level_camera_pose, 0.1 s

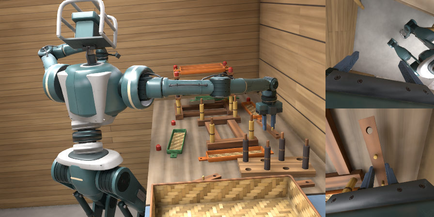R 451 617 1472, 1 100 0, 99 -1 14, 29. L -345 414 1786, -1 100 0, 7 0 -100, 110. Base. Camera 1478, -2 31 95, 100 8 0
R613654618501600500599499514029 L414603697499600500507500400110 B500500500

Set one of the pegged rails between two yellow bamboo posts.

R604648629500600500592500538000
